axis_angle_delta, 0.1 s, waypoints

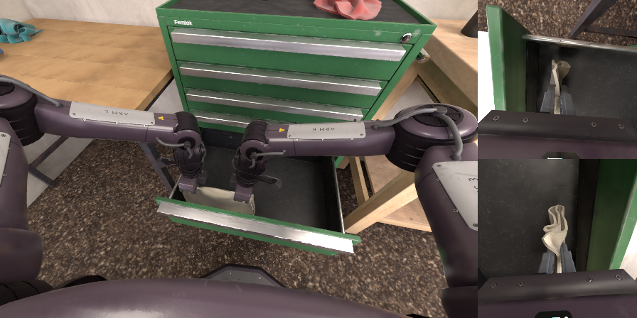R 423 31 522, 0 13 -99, -100 9 1, 10. L 438 197 522, 1 11 -99, 100 -8 0, 8. Base. Head 6 52. Camera 130 8 1108, 61 6 -79, 10 -100 0

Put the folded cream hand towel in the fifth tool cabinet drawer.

right position: 0.7 -0.1 -2.6; rotation: -0.14 -0.97 -0.17 0.7; gripper: 0.5
left position: 0.7 0.0 -2.6; rotation: -0.73 -0.68 -0.03 0.7; gripper: 0.6
base: 0.0 -0.1 0.0
head: 1.0 -0.3
